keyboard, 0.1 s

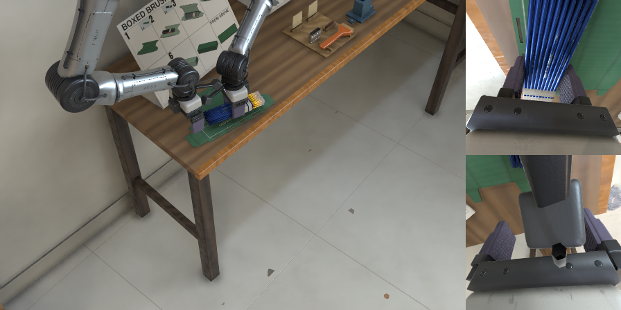R -175 1286 1180, 0 100 0, 59 0 -80, 94. L -39 1330 1261, 0 100 0, -44 0 90, 49. Base. Camera 1378, -2 78 63, 100 3 0

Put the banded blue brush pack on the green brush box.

L> a2 f2 s2 q3 x6
